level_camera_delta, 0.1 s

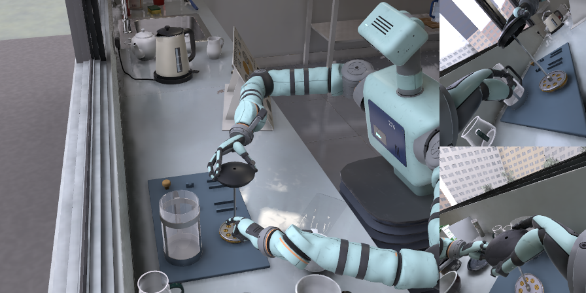R 24 681 991, 24 42 -87, -95 -7 -29, 81, tips 13 -12 102, 18 87 105, 3 92 104. L 32 792 864, -31 87 39, 67 49 -55, 0, tips 28 -66 79, 24 -92 102, 5 -34 54. Base. Camera 889, -1 52 85, 100 2 0

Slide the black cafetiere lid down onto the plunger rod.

R501505500500500500493t499506501i499496501m503493501 L500500500t500499499i500500500m500500500 B500500500
